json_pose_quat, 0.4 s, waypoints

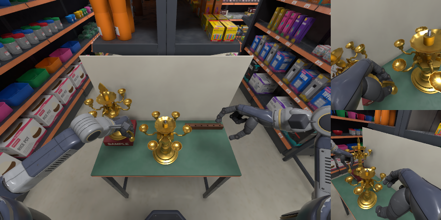R 381 -213 408, -6 53 -85, 90 39 18, 56, tips 15 12 124, 24 82 125, 7 82 126, -10 41 66, -21 39 60. L 451 164 266, -1 -21 -98, -100 9 -1, 1, tips 16 -36 124, 24 -52 125, 7 -53 125, -10 -42 56, -22 -42 51. Base. Head 0 47. Camera 111 0 790, 68 0 -73, 0 -100 0
{"right": {"position": [0.381, -0.213, 0.408], "rotation": [0.169, -0.506, -0.817, -0.217], "gripper": 0.056, "thumb": [0.015, 0.012, 0.124], "index": [0.024, 0.082, 0.125], "middle": [0.007, 0.082, 0.126], "ring": [-0.010, 0.041, 0.066], "little": [-0.021, 0.039, 0.060]}, "left": {"position": [0.451, 0.164, 0.266], "rotation": [0.076, 0.670, -0.734, 0.073], "gripper": 0.001, "thumb": [0.016, -0.036, 0.124], "index": [0.024, -0.052, 0.125], "middle": [0.007, -0.053, 0.125], "ring": [-0.010, -0.042, 0.056], "little": [-0.022, -0.042, 0.051]}, "base": [0.000, 0.000, 0.000], "head": [-0.001, 0.819]}

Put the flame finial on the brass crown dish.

{"right": {"position": [0.383, -0.213, 0.408], "ring": [-0.010, 0.041, 0.065]}, "left": {"position": [0.478, 0.144, 0.332], "rotation": [0.070, 0.743, -0.661, 0.078], "gripper": 0.000, "thumb": [0.016, -0.048, 0.120], "index": [0.022, -0.045, 0.123], "middle": [0.006, -0.046, 0.122], "ring": [-0.011, -0.043, 0.056], "little": [-0.021, -0.042, 0.051]}}
